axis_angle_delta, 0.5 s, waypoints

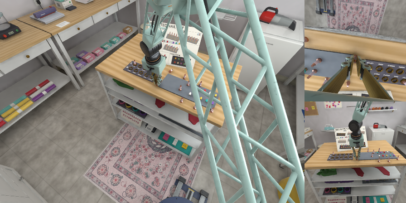R 689 593 42, 24 0 -97, 0 100 0, 12. Camera 44 248 777, 52 31 -80, 51 -86 0

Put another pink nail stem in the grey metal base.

position: 0.5 0.9 5.1; rotation: 0.92 -0.30 0.26 0.1; gripper: 0.0
